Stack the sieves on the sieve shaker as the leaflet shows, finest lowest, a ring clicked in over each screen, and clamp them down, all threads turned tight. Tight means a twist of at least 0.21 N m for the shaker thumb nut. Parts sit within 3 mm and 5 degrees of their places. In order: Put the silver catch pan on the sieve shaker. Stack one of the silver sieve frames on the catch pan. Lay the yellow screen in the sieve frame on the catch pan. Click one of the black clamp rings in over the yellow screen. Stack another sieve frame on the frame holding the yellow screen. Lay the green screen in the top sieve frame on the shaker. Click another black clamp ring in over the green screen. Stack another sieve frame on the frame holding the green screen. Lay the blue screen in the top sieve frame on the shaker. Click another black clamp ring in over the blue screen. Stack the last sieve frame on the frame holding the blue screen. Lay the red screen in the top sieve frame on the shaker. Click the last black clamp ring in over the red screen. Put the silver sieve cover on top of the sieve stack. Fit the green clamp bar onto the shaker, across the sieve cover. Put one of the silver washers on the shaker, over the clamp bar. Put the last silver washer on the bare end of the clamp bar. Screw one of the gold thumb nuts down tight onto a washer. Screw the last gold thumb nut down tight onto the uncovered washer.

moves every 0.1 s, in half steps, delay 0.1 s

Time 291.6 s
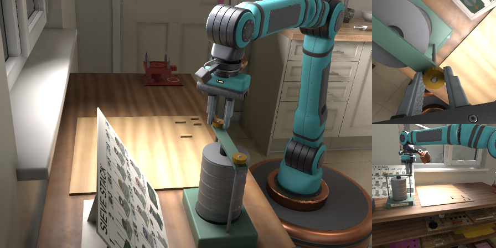C526 R527603460500600500410500544028

hold
R499496506500502500510
hold
hold
hold
R502496501500474500500
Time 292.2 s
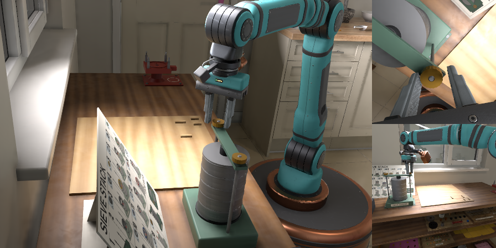C526 R526603461500600500411500545038

R502496501500430500500
R502496504500388500500
R502498504500364500500
R502498504500358500500
R501496503499356502500
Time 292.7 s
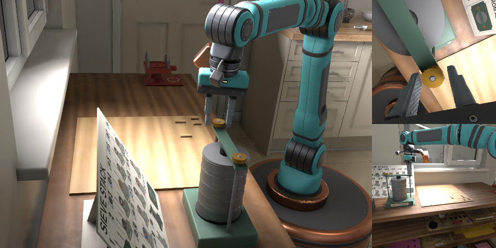C526 R527603460500600500400500495038

R501496503499358502500
R501496503499358502500
R501496503500358500500
R501498503500356500500
R501498503498356499500
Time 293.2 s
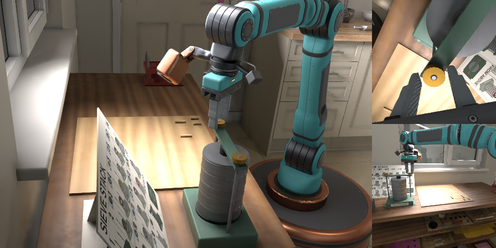C526 R527603460500600500454500411038

R502498504498356499500
R502496504498358499500
R501496503498358499500
R501496503498358499500
R501498503498358499500
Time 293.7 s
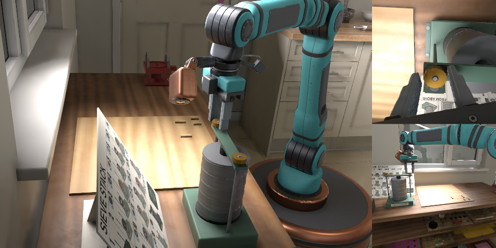C526 R527603460500600501554500416038

R501498503498356499500
R501496503498356499500
R501496503498356499500
R501496503500358500500
R501498503500358500500
